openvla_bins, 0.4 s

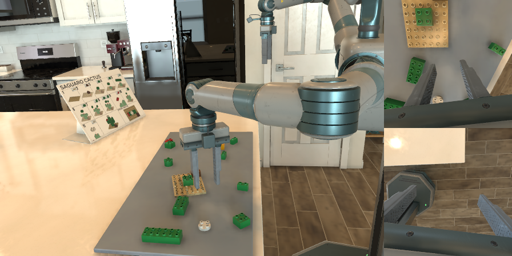R 376 -346 1607, 7 94 34, 36 -35 87, 128. L 43 153 916, 6 94 35, 96 -15 23, 49. Base. Camera 537, -7 -94 -35

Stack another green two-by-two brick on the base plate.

128 128 128 128 128 128 255 166 148 75 125 99 116 98 128 128 128
